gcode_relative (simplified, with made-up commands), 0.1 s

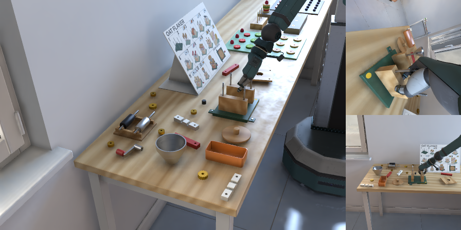R 667 -452 74, -5 -44 -90, 100 -9 -1, 8, tips 16 31 124, 15 62 125, 7 45 63. Base. Camera 2042 -217 849, -78 -30 -54, -33 94 -5

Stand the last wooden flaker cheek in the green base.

G91 G1 X0.0 Y0.0 Z0.0 A0.0 B0.0 C0.0 S0.0
M100 (thumb) -0.5 -6.5 1.5
M100 (index) -1.0 6.1 1.5
